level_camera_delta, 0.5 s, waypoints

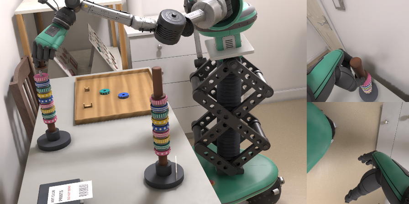R 286 942 2113, 69 70 -18, -59 69 43, 96, tips 15 -12 123, 21 106 124, 4 106 125, -13 107 122, -28 104 102. L -404 386 1234, -39 91 15, 36 0 93, 11, tips 15 -27 124, 16 -60 125, 7 -45 63, -10 -43 56, -22 -41 51. Base. Camera 1460, -3 41 91, 100 7 0

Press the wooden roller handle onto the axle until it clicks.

R500500499500499500500t500500500i500500500r500500500 L495516501500500500489t504466486i506533483m500501500r500501500l501501501 B500500500
